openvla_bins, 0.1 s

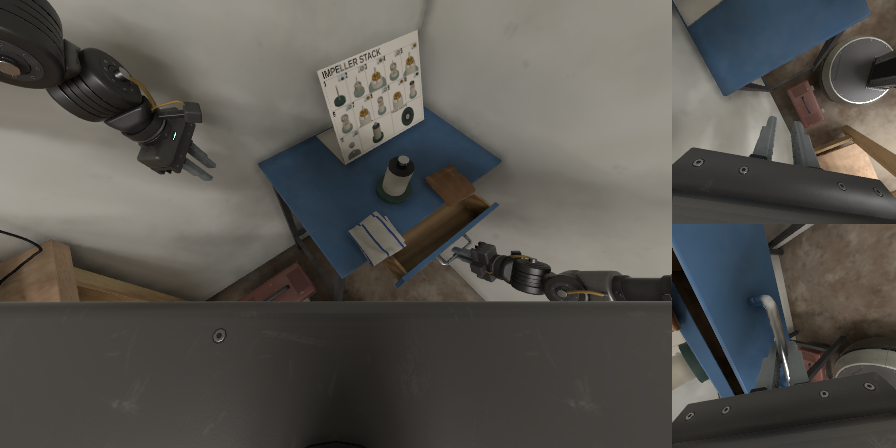R 409 97 764, -42 -18 89, 42 83 36, 12. L -287 -121 504, 21 33 92, -6 94 -32, 22. Base. Head 0 62. Camera 1440, 0 -47 -88

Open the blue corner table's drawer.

132 133 125 128 128 128 0 128 128 128 128 128 128 51 128 128 128 128 128
